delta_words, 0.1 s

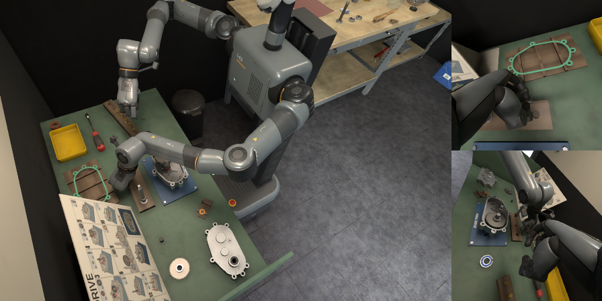R -262 792 700, 0 100 0, -7 0 -100, 9, tips 17 29 108, 26 64 109, 6 44 75, -13 40 67. L -286 950 503, 8 90 44, 56 -40 72, 0, tips 17 -35 107, 25 -54 109, 6 -44 68, -13 -42 60. Base. Camera 1807, 8 82 57, 99 -10 0

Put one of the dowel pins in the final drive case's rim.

R right 0t499500500i500499500m500500500r500500500 L right 3 up 3 tipnear 1 cw 1 tipleft 1 open 1t501498499i500502498m500500500r500501500 B500500500
